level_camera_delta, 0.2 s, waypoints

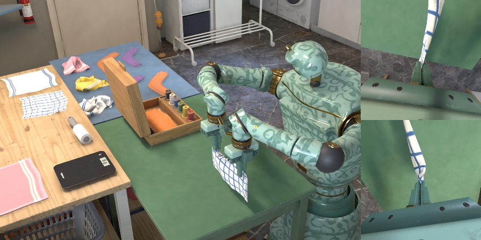R 84 999 1419, -1 100 -1, -89 -2 -45, 3. L 159 1000 1258, 1 100 1, 89 -1 46, 2. Base. Camera 1966, -3 52 85, 100 5 0

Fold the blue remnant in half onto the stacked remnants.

R516481508500500500503 L516480508500500500501 B500500500
